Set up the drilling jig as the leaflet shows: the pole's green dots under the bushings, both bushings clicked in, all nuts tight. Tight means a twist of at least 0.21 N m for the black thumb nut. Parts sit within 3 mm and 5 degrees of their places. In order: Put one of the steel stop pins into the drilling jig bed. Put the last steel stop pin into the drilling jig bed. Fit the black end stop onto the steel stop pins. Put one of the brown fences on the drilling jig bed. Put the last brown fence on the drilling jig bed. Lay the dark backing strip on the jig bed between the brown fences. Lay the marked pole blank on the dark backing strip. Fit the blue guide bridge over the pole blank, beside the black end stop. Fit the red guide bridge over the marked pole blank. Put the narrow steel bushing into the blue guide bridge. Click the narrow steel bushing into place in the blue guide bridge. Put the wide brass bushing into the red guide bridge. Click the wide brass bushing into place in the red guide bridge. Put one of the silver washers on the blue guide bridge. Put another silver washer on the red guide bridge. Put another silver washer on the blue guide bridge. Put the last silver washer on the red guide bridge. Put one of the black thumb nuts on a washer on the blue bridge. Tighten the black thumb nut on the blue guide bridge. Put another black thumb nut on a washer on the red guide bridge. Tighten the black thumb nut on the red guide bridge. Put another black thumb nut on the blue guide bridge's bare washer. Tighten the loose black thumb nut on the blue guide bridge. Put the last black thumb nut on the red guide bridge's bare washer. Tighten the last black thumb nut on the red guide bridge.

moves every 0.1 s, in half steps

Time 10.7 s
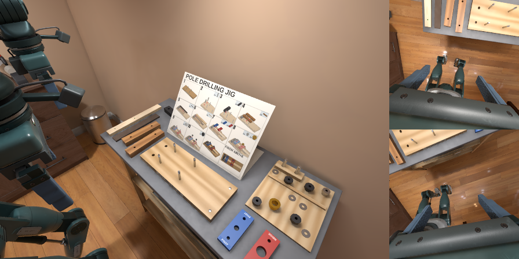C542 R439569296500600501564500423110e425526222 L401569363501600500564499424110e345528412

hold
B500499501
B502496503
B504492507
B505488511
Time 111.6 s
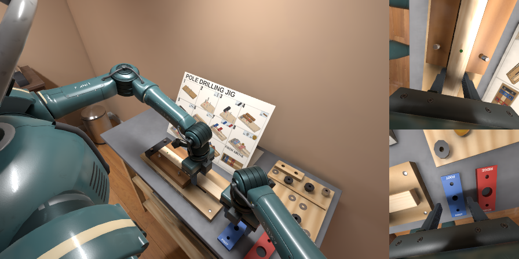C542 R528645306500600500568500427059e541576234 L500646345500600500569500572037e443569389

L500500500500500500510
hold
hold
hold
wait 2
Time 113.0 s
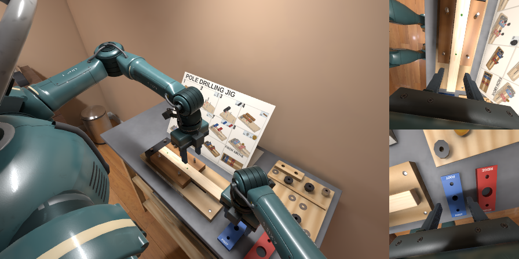C542 R528645306500600500568500427059e541576234 L493619350500600500578500562047e433554396

L449486543500538502500
L444492546500536500500
L442494548500536500500
L440494550500536502500
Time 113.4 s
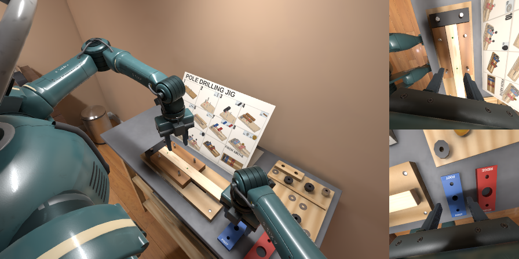C542 R528645306500600500568500427059e541576234 L481617361501600500593499538047e420553405

L440494548500536502500
L442494548500536500500
L442494548500536500500
L442494548500536502500e427500517
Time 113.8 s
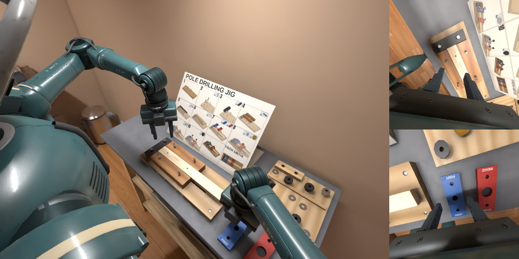C542 R528645306500600500568500427059e541576234 L470616370501600500599499514047e403555411

L442494548500536502500e425500513
L442494548500536502500e422502510
L440494550500538502500
L440494548500538502500
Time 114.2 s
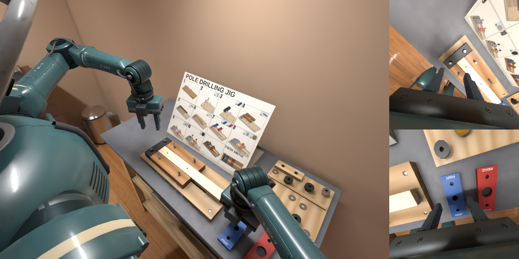C542 R528645306500600500568500427059e541576234 L455614383500600500598500482047e386555413

L442494548500536500500
L442494548500536500500
L442494548500536502500
L442494548500536502500
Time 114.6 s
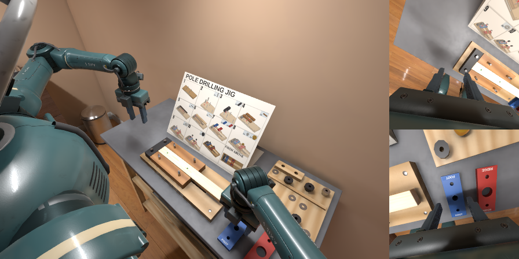C542 R528645306500600500568500427059e541576234 L442613394500600500590500455047e368559412

L444496546500536500500
L449502545500536500500
L456516538500530500500
L466532527500522500500
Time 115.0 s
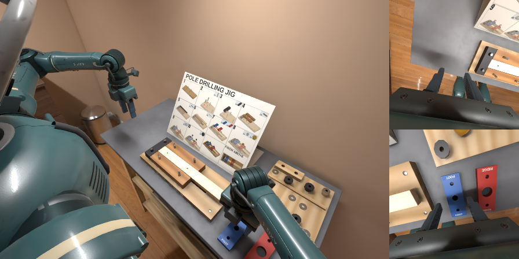C542 R528645306500600500568500427059e541576234 L431614403501600500575499434047e355562408

L480544515502512502500
L491546507
L497530504500500500500
hold
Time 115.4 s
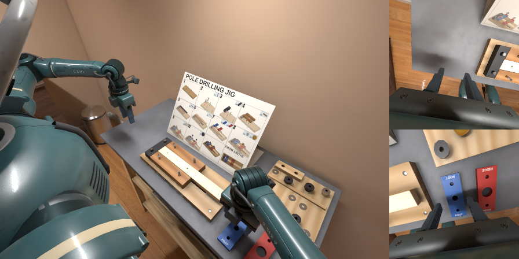C542 R528645306500600500568500427059e541576234 L428622406500600500571500430047e352565407

hold
hold
R502520498500502500500
R504540499
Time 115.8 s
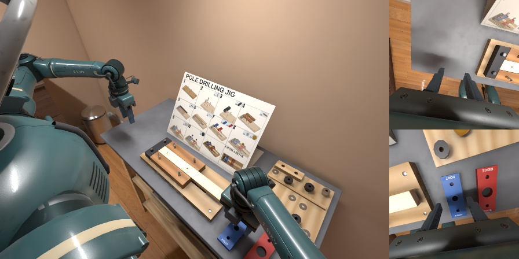C542 R528647306500600500568500427059e541577234 L428622406500600500572500430047e352565407

R502544498
R500538498
R500522500
hold
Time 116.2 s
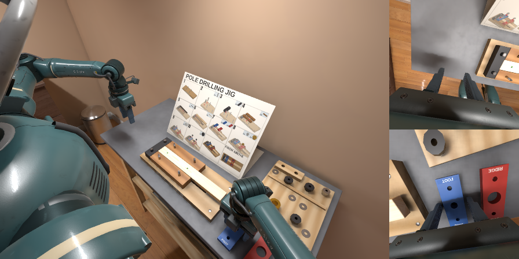C542 R529655305500600500568500426059e541580235 L428622406500600500572500430047e352565407

R500500500
hold
R500500498500502500460
R500500500500502500460
R500500500500500500460
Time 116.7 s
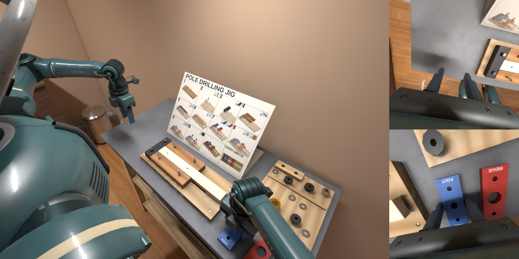C542 R529655305500600500567500426047e541580235 L428622406500600500572500430047e352565407

R500500500500498500460
R500500500500500500490
R500500500500500500490
R500500500500500500490
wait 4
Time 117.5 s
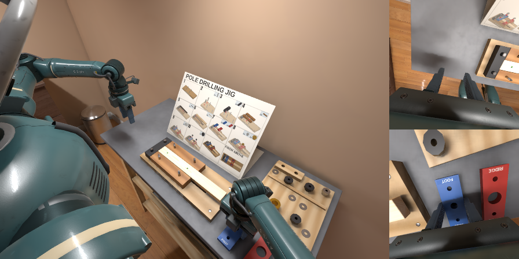C542 R529655305500600500567500426045e541580235 L428622406500600500572500430047e352565407

R500472500
R498442502
R487422516
R473416532
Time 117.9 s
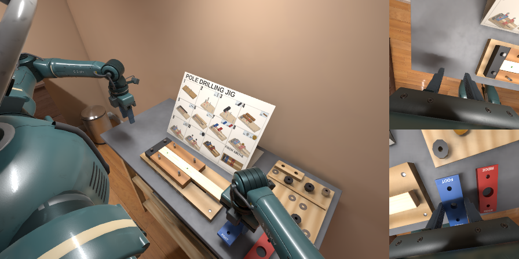C542 R528644307500600500567500426045e541577234 L428622406500600500572500430047e352565407

R456434552500498500500e515482563 L500502500
R443460568e517486588
R436480577500498500500 Le498498500
R433488581
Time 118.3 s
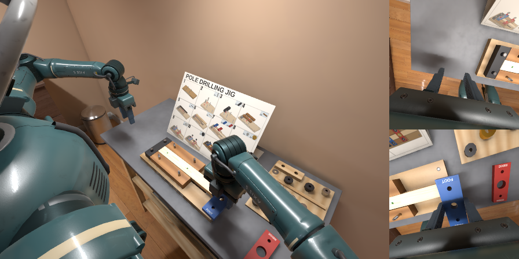C542 R516634321500600500568500427045e544574252 L428622406500600500572500430047e352565407

R433490583500498500500
R431492581
R431490581502498500500
R433490581
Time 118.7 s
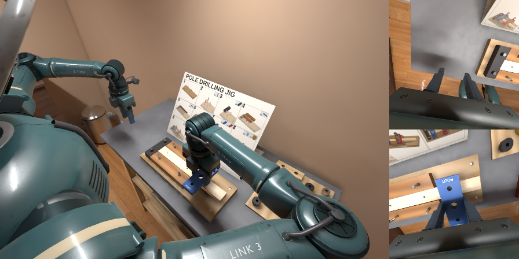C542 R501632340500600500569500428045e541574277 L428622406500600500572500430047e352565407

R433492581502498500500
R433492581
R433490581502498500500
R433490581
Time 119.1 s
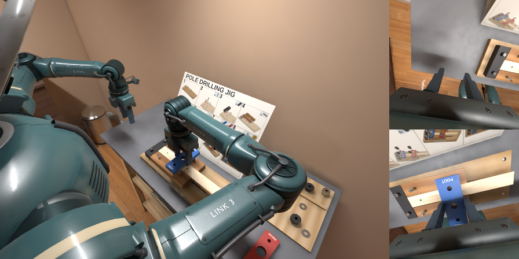C542 R486630358500600500570500428045e531574299 L428622406500600500572500430047e352565407

R433490581502498500500
R436494577
R455510558
R475526535502498500500
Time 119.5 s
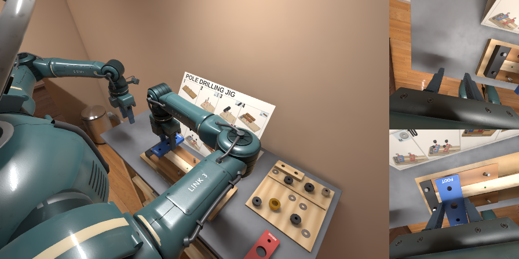C542 R473629373500600500570500429045e518574314 L428622406500600500572500430047e352565407

R492520515
hold
hold
R500500498
hold
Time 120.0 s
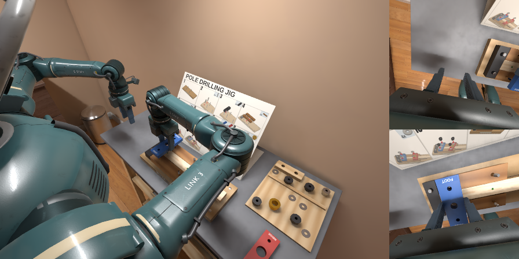C542 R471632376500600501571501430045e516575316 L428622406500600500572500430047e352565407

hold
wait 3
R496510501498502500500
R493518503
R493518503
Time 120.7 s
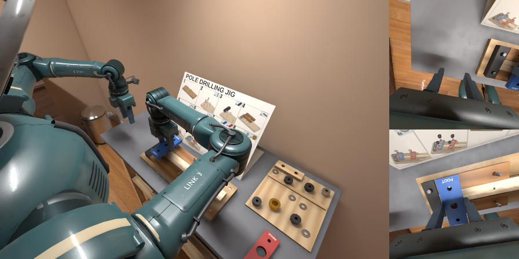C542 R471634376500600500570500429045e515577316 L428622406500600500572500430047e352565407

R498512502
R500510500
R500508498
hold
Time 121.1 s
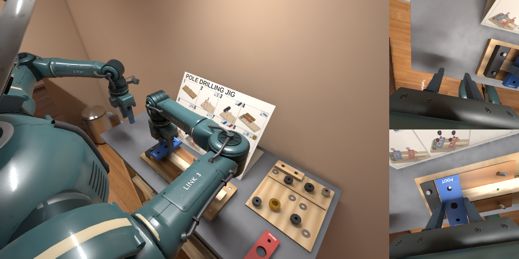C542 R470637376500600500570500429045e515578316 L428622406500600500572500430047e352565407

R500502500
hold
hold
R500504500
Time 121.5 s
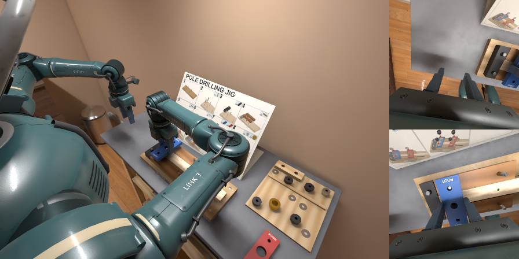C542 R470638376500600500570500429045e515578316 L428622406500600500572500430047e352565407

R500510500
R500512500
R500510500
hold
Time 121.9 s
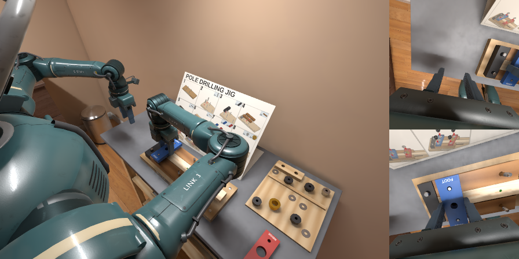C542 R470640376500600500570500429045e515579316 L428622406500600500572500430047e352565407

hold
hold
R500506500
R500512500
R500512500
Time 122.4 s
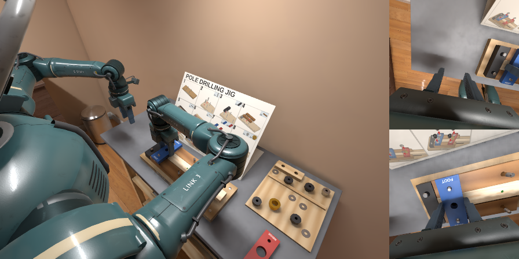C542 R470641376500600500570500429045e514580316 L428622406500600500572500430047e352565407

R500508500
hold
hold
R500502500500500500510
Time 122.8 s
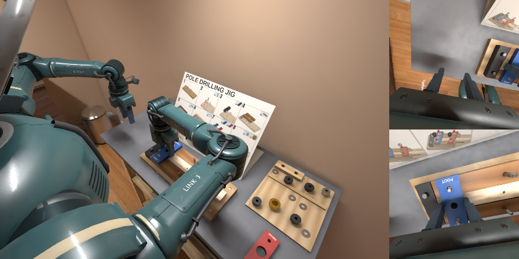C542 R470642376500600500570500429045e514580316 L428622406500600500572500430047e352565407

hold
hold
hold
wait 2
R500472498
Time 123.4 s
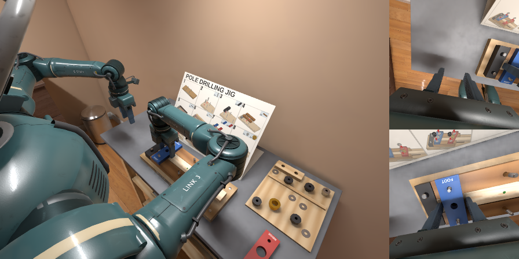C542 R470643376500600500570500429055e514581316 L428622406500600500572500430047e352565407

R503444494498500500505
R517430480
R532430464
R549452445500502500500
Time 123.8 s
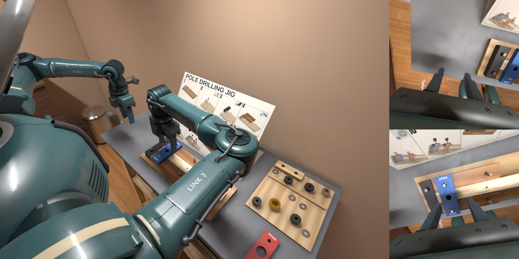C542 R473630373500600499570500429060e519573313 L428622406500600500572500430047e352565407

R561484428
R567506421500502500500
R567514419
R567518421498502500500
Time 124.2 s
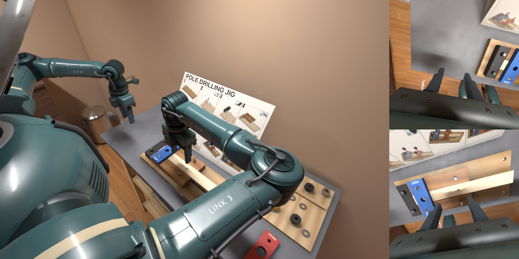C542 R486627357500600500569500428060e533573296 L428622406500600500572500430047e352565407

R567518421
R567516421498502500500
R567516421
R566516423
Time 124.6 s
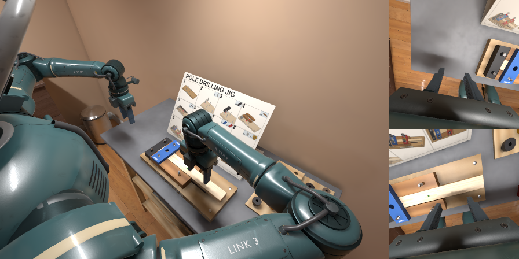C542 R503631337500600500568500427060e542574274 L428622406500600500572500430047e352565407

R566516423500502500500
R566516423
R566516423498502500500
R566514423498502500500
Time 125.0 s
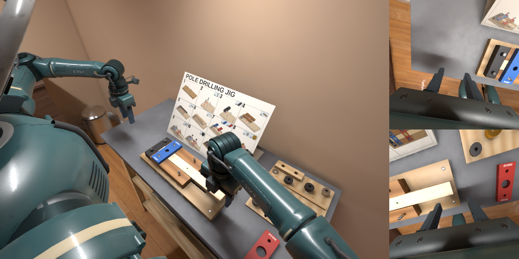C542 R517635320500600500567500426060e544575250 L428622406500600500572500430047e352565407

R566514423500502500500
R566516423
R566516425500502500500
R566516425
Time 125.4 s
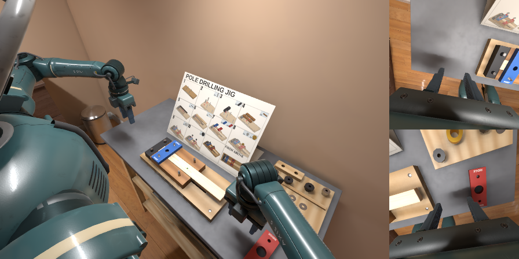C542 R532638302500600500566500425060e539574228 L428622406500600500572500430047e352565407

R561516428498502500500
R544526448
R524534473
R510526489
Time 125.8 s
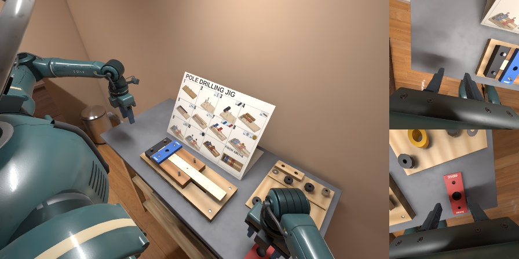C542 R542643291500600499566500425060e534573218 L428622406500600500572500430047e352565407

hold
hold
hold
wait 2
R502520498502502500500
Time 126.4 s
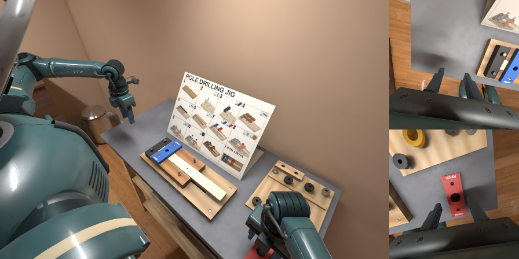C542 R542645290500600499566499425060e534573218 L428622406500600500572500430047e352565407

R505542497502504500500
R505546497
R502538498
R500522500
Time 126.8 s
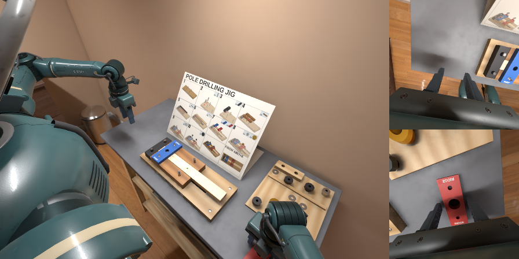C542 R543654289500600500565500424060e535575219 L428622406500600500572500430047e352565407

hold
hold
R500500500
R500500500500500500460
R500500500500500500460
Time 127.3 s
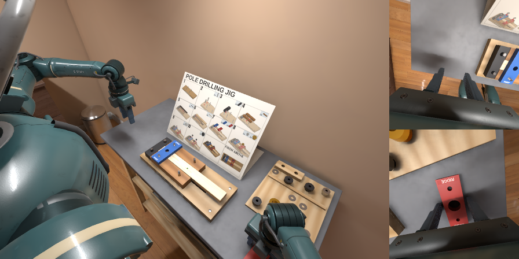C542 R543655289500600500565500424055e535576219 L428622406500600500572500430047e352565407

R500500500500500500460
R500500500500500500460
R500500500500500500490
R500500500500500500490
R500500500500500500490
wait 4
R500470502
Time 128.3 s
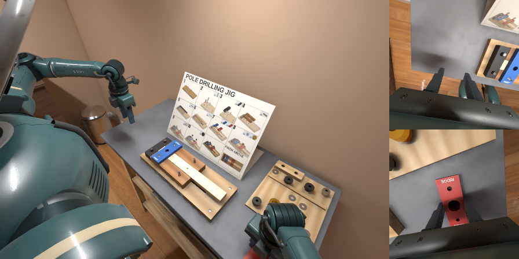C542 R543655289500600500565500424045e535576219 L428622406500600500572500430047e352565407

R495442507
R478432527
R458438550500498500500
R443456570e531496565
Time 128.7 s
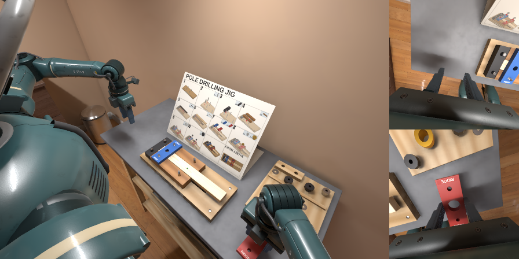C542 R538641295500600500565500424045e536574222 L428622406500600500572500430047e352565407

R435474579500498500500
R435482581500496500500
R433482583500496500500
R433482583
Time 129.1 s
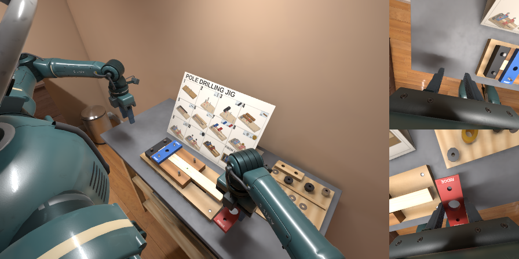C542 R526637311500600500567500425045e543575242 L428622406500600500572500430047e352565407

R433482585500498500500
R433484583500496500500e501498611
R433484583500496500500e494496608
R435482581502496500500e484496605
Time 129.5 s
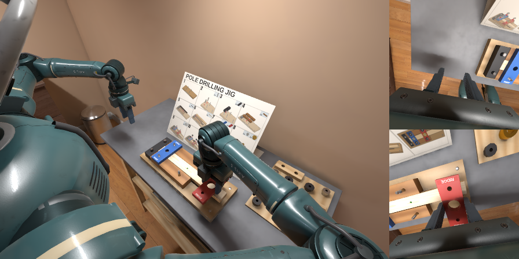C542 R509633333501600499568499427045e543575267 L428622406500600500572500430047e352565407

R435482583e477498602
R433482583502496502500e469492600
R435486579e461492597
R453506560500498500500e468508568
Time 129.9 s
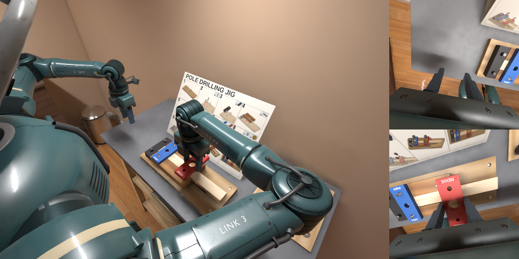C542 R494629351500600500570500429045e537574290 L428622406500600500572500430047e352565407

R473522534e478514539
R490518515
hold
R500500500
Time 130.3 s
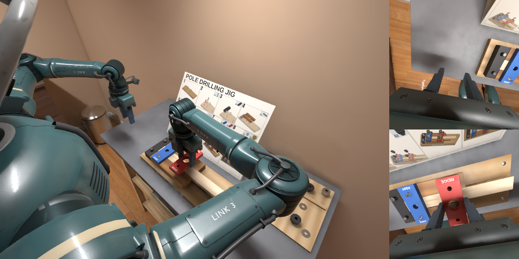C542 R491632356500600500570500429045e534575295 L428622406500600500572500430047e352565407

hold
hold
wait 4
R500510498
R500518498502498500500
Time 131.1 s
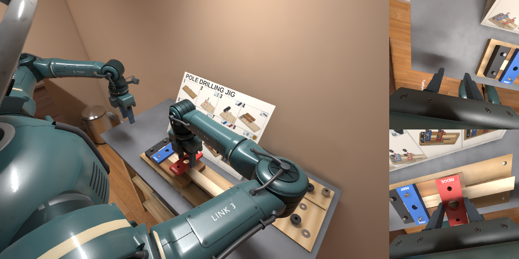C542 R491634356500600500570500429045e534576295 L428622406500600500572500430047e352565407

R500518500
R502512502500500500500
R500508500
R498508500
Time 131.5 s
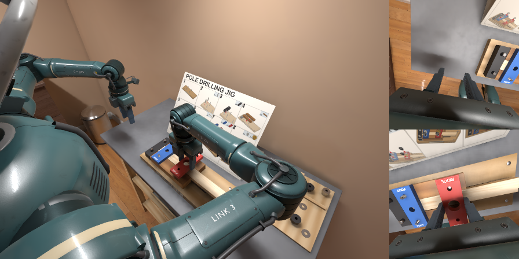C542 R491637356500600500571500429045e534578295 L428622406500600500572500430047e352565407

hold
R500502500
hold
hold
R500504500
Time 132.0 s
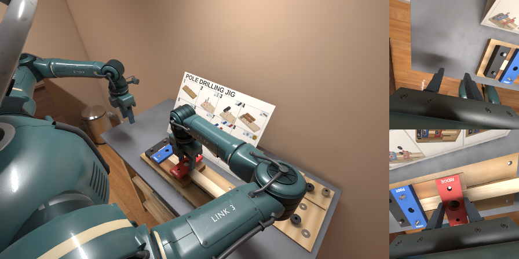C542 R491637356500600500571500429045e533578295 L428622406500600500572500430047e352565407

R500510500
R500512500
R500510500
R500506500
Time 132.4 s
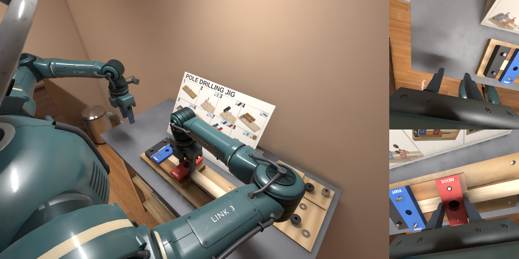C542 R491640356500600500571500429045e533579295 L428622406500600500572500430047e352565407

hold
hold
R500506500
R500512500
R500510500
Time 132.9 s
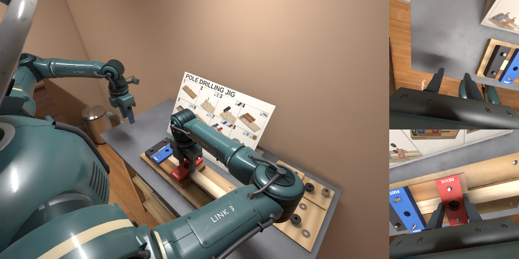C542 R491642356500600500571500429045e533580295 L428622406500600500572500430047e352565407

R500506500
R500504500
hold
hold
R500502500500500500510
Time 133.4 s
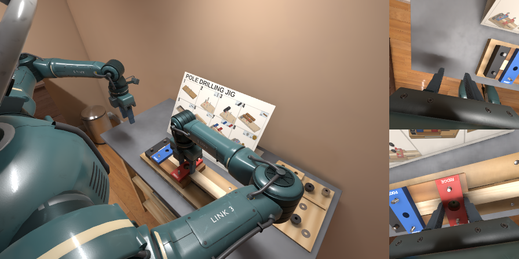C542 R491642356500600500571500429045e533581295 L428622406500600500572500430047e352565407

hold
hold
hold
hold
hold
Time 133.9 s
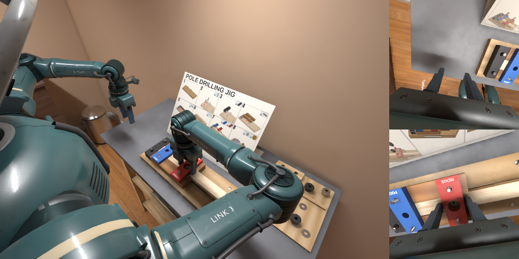C542 R491643356500600500571500429055e533581295 L428622406500600500572500430047e352565407

R500480500
R500460500
R500440500
R500432500
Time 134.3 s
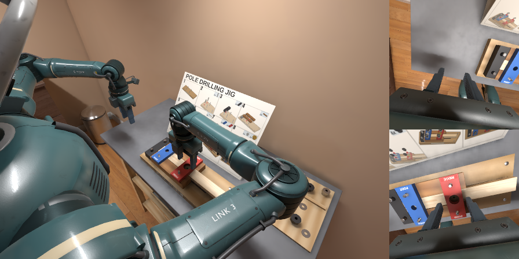C542 R491632356500600500571501429055e534577295 L428622406500600500572500430047e352565407

R502440500
R502458498
R500478500
hold
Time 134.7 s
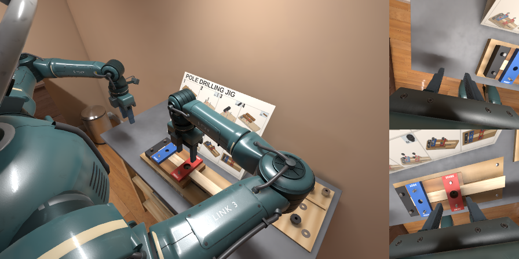C542 R491625356499600500571501429055e534572295 L428622406500600500572500430047e352565407

hold
hold
B500499505
B500495518
B499491535
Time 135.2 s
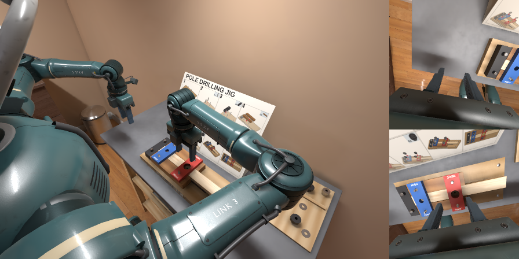C542 R490625357499600500572501431055e534572297 L426622405500600500573500432047e350565405

B499487550
B499485558
B499484559
B499486553
